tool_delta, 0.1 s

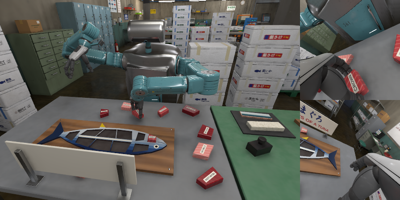R -365 252 772, 0 100 0, -67 0 -74, 96, tips 15 -12 123, 21 106 124, 4 106 125. L -73 447 690, 0 100 0, 42 0 -91, 55, tips 15 -9 124, 21 -79 126, 4 -79 125. Base. Camera 492, -1 48 88, 100 2 0

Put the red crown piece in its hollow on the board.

R500500500i500500500m500500500 L491526469500500487485t500495500i499504500m500503500 B500500500
